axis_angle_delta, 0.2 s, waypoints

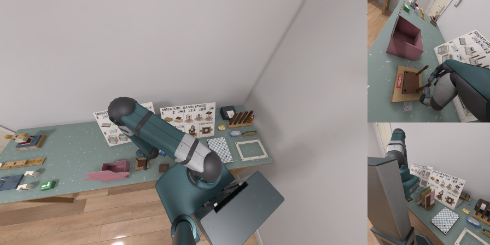R 398 223 66, 0 0 -100, 85 52 0, 8, tips 18 31 106, 18 63 108, 7 45 69. Base. Head -32 56. Camera 1 135 948, 47 -30 -83, -53 -85 0

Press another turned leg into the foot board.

position: 0.0 0.0 1.8; gripper: 1.0; thumb: 0.0 -0.1 0.0; index: 0.0 0.2 0.0; middle: 0.0 -0.1 0.5
base: 0.0 0.0 0.0
